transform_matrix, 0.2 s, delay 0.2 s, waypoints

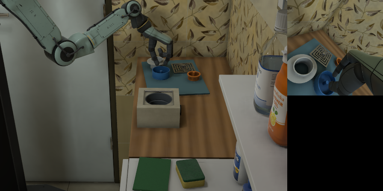R 420 527 79, 8 -10 -99, 88 48 2, 6, tips 19 38 148, 21 74 150, 8 52 90, -14 48 80. Camera 1079 -980 809, -39 79 -48, 90 44 -1
matrix: -0.476 0.876 0.075 0.420 0.870 0.482 -0.104 0.527 -0.127 0.016 -0.992 0.079; gripper: 0.006; thumb: 0.019 0.038 0.148; index: 0.021 0.074 0.150; middle: 0.008 0.052 0.090; ring: -0.014 0.048 0.080

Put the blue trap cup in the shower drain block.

matrix: -0.468 0.880 0.078 0.420 0.875 0.474 -0.101 0.527 -0.126 0.021 -0.992 0.041; thumb: 0.020 0.038 0.148; index: 0.021 0.075 0.150; middle: 0.008 0.052 0.089
